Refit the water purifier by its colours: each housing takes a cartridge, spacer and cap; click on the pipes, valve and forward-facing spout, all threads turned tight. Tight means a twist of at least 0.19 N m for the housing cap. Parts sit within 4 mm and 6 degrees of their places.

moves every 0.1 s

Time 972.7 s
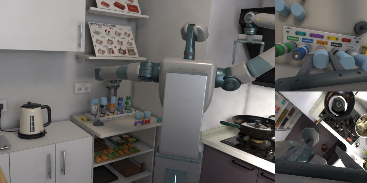C512 R663530618500600500594500465128e706485548 L453640779500600500434500425059e440566695

L501499498500570500500
L501499498500571500500
L501499498500558500500
L502499498500535500500
L502498498500502500511
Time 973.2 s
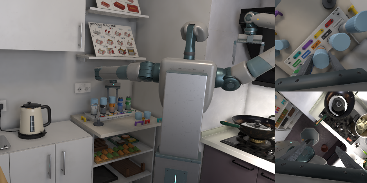C512 R663530618500600500594500465128e706485549 L453640779500600500400500497062e440566695

L502498498500469500500
L501498499500445500500
L500499499500434500500
L500499499500431500500
L500499499501430500500
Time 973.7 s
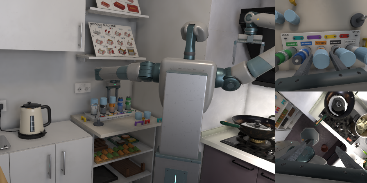C512 R663530618500600500594500465128e706485549 L454640779500600500436500423070e440567695

L500498499501430500500
L500498499500430500500
L500498499500430500500
L501499499500430500500e501499501
L501499499500430500500
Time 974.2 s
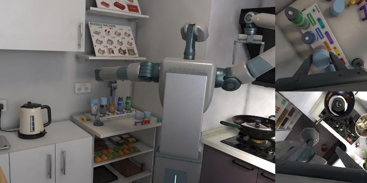C512 R663530618500600500594500465128e706485549 L454640779500600500527500404070e440568695

L501499498500430500500
L500498498501430500500
L501499498501431500500
L500498499501431500500
L500499499500430500500
